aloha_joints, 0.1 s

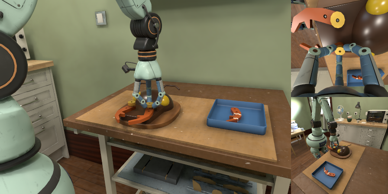R joints 13 17 121 4 33 13, 372 -93 80, 0 0 -100, 87 -49 0, 21, tips 0 -17 146, 17 10 146, -17 9 146. Torso joints 241. Base. Camera -186 -430 331, 80 50 -33, 52 -85 -5
[0.233, 0.300, 2.116, 0.068, 0.570, 0.224, 0.15, 0.000, -0.017, 0.146, 0.017, 0.010, 0.146, -0.017, 0.009, 0.146, 0.241, 0.000, 0.000, 0.000]

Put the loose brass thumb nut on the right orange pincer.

[0.232, 0.301, 2.116, 0.071, 0.569, 0.713, 0.05, 0.000, -0.001, 0.138, -0.002, -0.001, 0.135, 0.002, -0.003, 0.135, 0.241, 0.000, 0.000, 0.000]
